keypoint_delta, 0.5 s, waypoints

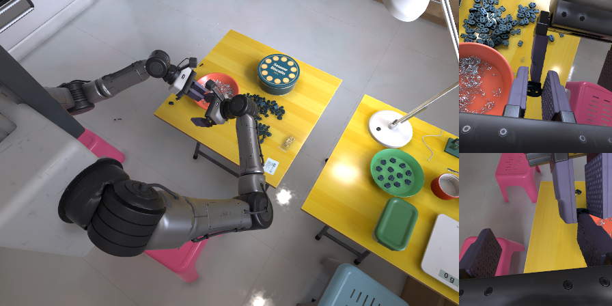R -114 804 542, -83 47 29, 33 0 94, 94. L -121 790 600, 74 61 -26, -32 -1 -95, 20. Base. Camera 1525, -2 91 42, 100 2 0

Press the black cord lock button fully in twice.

R494501502500503500500501500 L499499500506502518494501481
